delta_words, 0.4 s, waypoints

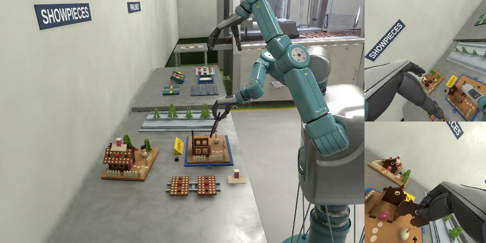R 144 536 1293, -35 93 8, -87 -36 35, 3, tips 15 37 124, 21 55 126, 5 56 125. L 169 187 1207, -6 100 2, 95 6 -31, 96, tips 15 12 123, 21 -106 124, 4 -106 125. Base. Camera 711, -2 39 92, 100 6 0

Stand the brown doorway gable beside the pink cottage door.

R right 5 down 6 near 51 tipaway 3 ccw 15 tipleft 2 close 3t503515495i500490496m500495498 L up 1 tipaway 0
